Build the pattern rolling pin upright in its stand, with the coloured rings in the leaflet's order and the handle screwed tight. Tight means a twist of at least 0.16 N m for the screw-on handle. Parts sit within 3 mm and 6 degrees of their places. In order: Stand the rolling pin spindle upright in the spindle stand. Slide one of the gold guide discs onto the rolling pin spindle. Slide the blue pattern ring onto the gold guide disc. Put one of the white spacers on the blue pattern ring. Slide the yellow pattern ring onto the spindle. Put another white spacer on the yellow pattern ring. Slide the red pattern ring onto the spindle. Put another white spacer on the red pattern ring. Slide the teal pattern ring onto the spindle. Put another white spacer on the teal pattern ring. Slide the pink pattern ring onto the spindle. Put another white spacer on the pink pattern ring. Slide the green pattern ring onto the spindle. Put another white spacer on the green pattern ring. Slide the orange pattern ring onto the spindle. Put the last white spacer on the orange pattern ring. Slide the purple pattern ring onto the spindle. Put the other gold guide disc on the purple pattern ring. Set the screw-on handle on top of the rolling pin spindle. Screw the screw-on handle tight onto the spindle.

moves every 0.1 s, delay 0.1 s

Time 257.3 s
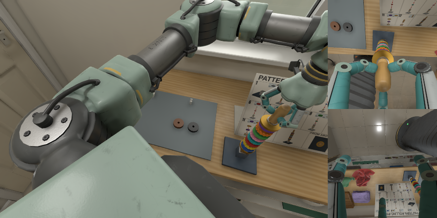C553 R633559218500600500433500574142t500418647i571541647m429541647e600497155 L582598317499600499600501510023t500521632i516490631m483492632e519542348 E548552

L498499501500571499500i493505495m509503495
L498499501500571500500e501490497
L498499501499571500500
L499499500499572500500
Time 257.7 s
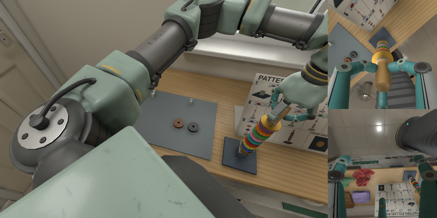C553 R633559218500600500433500574142t500418647i571541647m429541647e600497155 L582597318499600499576500435023t500521632i516491631m483492632e519537347 E548552

L499499500499572500500i494505496m509503495
L499499500499572499500
L499499500499571499500
L499499500500571499500
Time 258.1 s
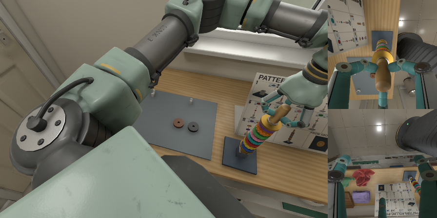C553 R633558218500600500433500574142t500418647i571541647m429541647e600497155 L583597318499600499514499401023t500521632i516491631m483492632e519534347 E548552

L499499500500571499500
L499499500500572500500
L499499500500568500500
L499499500499549500500
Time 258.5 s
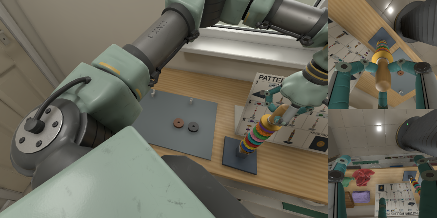C553 R633558218500600500433500574142t500418647i571541647m429541647e600497155 L583597318499600500430499428023t500521632i517491631m483492632e519529345 E548552

L498499500500527500500
hold
hold
hold
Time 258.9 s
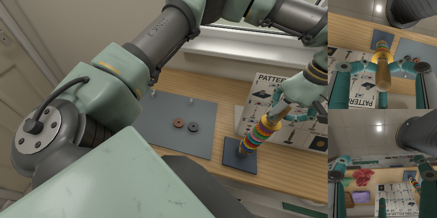C553 R633558218500600500433500574142t500418647i571541647m429541647e600497155 L583597318499600500411499455023t500521632i517491631m483492632e519528345 E548552

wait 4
L497499500
hold
hold
hold
L498499500499493499500i495504497m507502496e500506502
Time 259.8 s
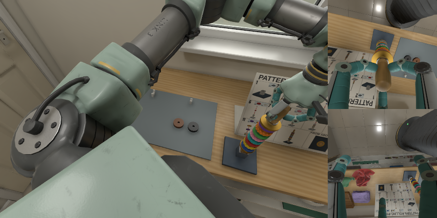C553 R633558218500600500433500574142t500418647i571541647m429541647e600497155 L583597318499600500411499455023t500521632i517491631m483492632e519528345 E548552

L498499501499484498500t500499499i498502499m502501499
L498499501500466498500t500501500i500499500m499500500
L498500501500450499500t500502500i501499500m498500500
L498500500500438500500t500503500i502498500m497499500
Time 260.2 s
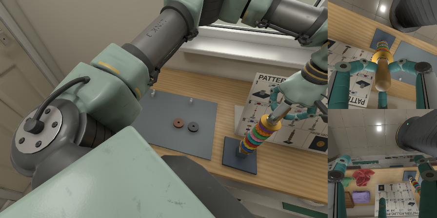C553 R633558218500600500433500574142t500418647i571541647m429541647e600497155 L583597318500600500429500430026t500522632i518491632m482491632e518530346 E548552

L498499500500433500500e500512503
L497499500500431500500
L497498500500431500500
L497499500500431500500i501499500m499499500
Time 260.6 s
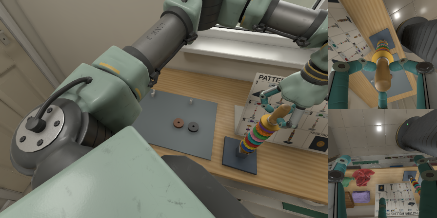C553 R633558218500600500433500574142t500418647i571541647m429541647e600497155 L582598318500600500498500400030t500524632i520489632m480490632e518534347 E548552

L498498500500432500500t500500501m499498501
L498499500501432500500i501499501
L498499499501432500500
L498499499500431500500m499499500e502514501
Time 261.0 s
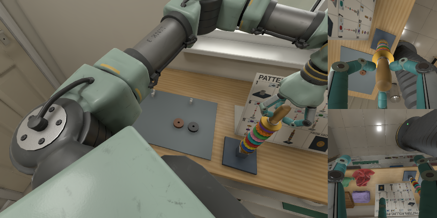C553 R633558218500600500433500574142t500418647i571541647m429541647e600497155 L582598318500600500569500427032t500525633i521488632m480488633e518537348 E548552

L498499499500431499500
L498499500500431500500
L498499500500432500500
L498499499500432500500e503517500
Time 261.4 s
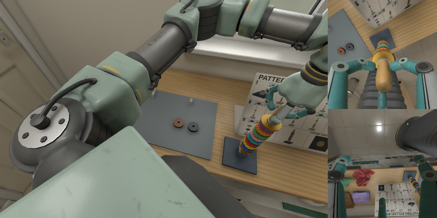C553 R633558218500600500433500574142t500418647i571541647m429541647e600497155 L582597318500600500599500487033t500525633i521488633m479488632e518540348 E548552

L498499499500432500500
L499499499500431500500
L499499499500431500500
L499499499500431500500
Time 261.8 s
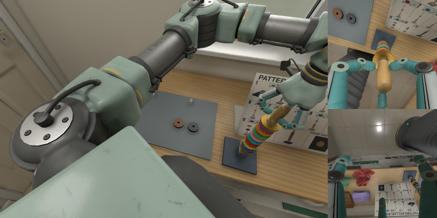C553 R633558218500600500433500574142t500418647i571541647m429541647e600497155 L582598317500600500573500568033t500524633i521488633m479488632e519547348 E548552

L499499499500432500500e504518498
L499499500500432500500
L499499500500432500500
L499499500500431500500
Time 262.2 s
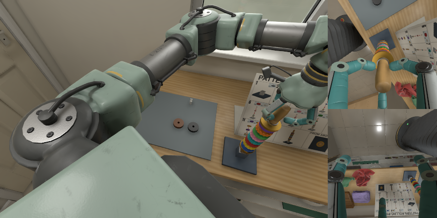C553 R633559218500600500433500574142t500418647i571541647m429541647e600497155 L582598317500600500504500600033t500524633i521488633m479488632e520552348 E548552

L499499500500431500500e504510497
L499499500500431500500e503504498
L499499501500432500500t500495500i496502500m503502500
L498498501500432500500i495502500m504502500
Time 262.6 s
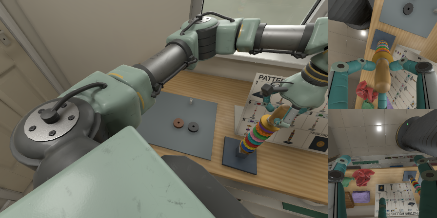C553 R633558218500600500433500574142t500418647i571541647m429541647e600496155 L582598317500600500440500580033t500524633i521488633m479488632e521554347 E548552

L498498501500439500500t500495500i495502500m504502500
L498498500500475500500t500497500i495503500m504502500
L498499499500517500500t500500499i498501498m502502499
L498499499500550500500t500498498i495503496m505504497
